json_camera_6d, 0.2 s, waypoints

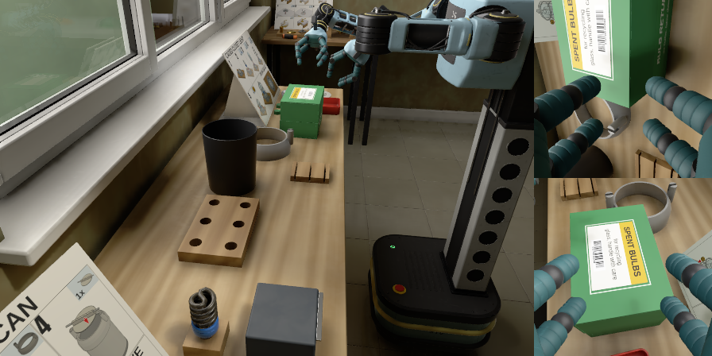R 153 -431 1505, -29 88 -38, -93 -18 31, 60, tips 19 -38 131, 19 38 131, -19 37 131, -19 -38 131. L 230 -335 1372, -56 64 53, 80 58 13, 31, tips 18 23 131, 19 -23 131, -19 -23 131, -19 24 131. Base. Camera 1373, 0 -86 -51
{"right": {"position": [0.153, -0.431, 1.505], "rotation": [-0.203, -0.450, -0.870, -0.935, -0.176, 0.309], "gripper": 0.060, "thumb": [0.019, -0.038, 0.131], "index": [0.019, 0.038, 0.131], "middle": [-0.019, 0.037, 0.131], "ring": [-0.019, -0.038, 0.131]}, "left": {"position": [0.230, -0.335, 1.372], "rotation": [0.225, -0.496, 0.839, 0.801, 0.584, 0.131], "gripper": 0.031, "thumb": [0.018, 0.023, 0.131], "index": [0.019, -0.023, 0.131], "middle": [-0.019, -0.023, 0.131], "ring": [-0.019, 0.024, 0.131]}, "base": [0.000, 0.000, 0.000]}

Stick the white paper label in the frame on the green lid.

{"right": {"position": [0.148, -0.461, 1.519], "rotation": [-0.207, -0.436, -0.876, -0.935, -0.177, 0.309], "gripper": 0.063, "thumb": [0.019, -0.040, 0.131], "index": [0.019, 0.040, 0.131], "middle": [-0.019, 0.039, 0.131], "ring": [-0.019, -0.039, 0.131]}, "left": {"position": [0.230, -0.335, 1.372], "rotation": [0.224, -0.496, 0.839, 0.801, 0.584, 0.131], "gripper": 0.031, "thumb": [0.018, 0.024, 0.131], "index": [0.019, -0.023, 0.131], "middle": [-0.019, -0.023, 0.131], "ring": [-0.019, 0.024, 0.131]}, "base": [0.000, 0.000, 0.000]}
